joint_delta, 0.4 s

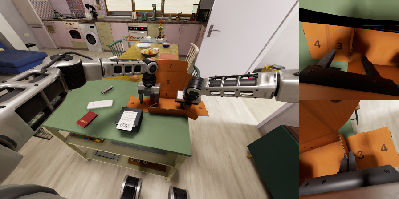R joints 95 23 -118 88 70 -55 76, 557 -97 17, 43 2 -90, 1 -100 -1, 2. L joints 88 19 -100 69 96 -82 48, 516 95 34, -8 -2 -100, -2 -100 2, 81. Torso joints 208. Base. Camera 119 16 434, 72 14 -68, 19 -98 0

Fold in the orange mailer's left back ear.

R481489490478500499508501 L496496495496501487490499 T499 B500500500
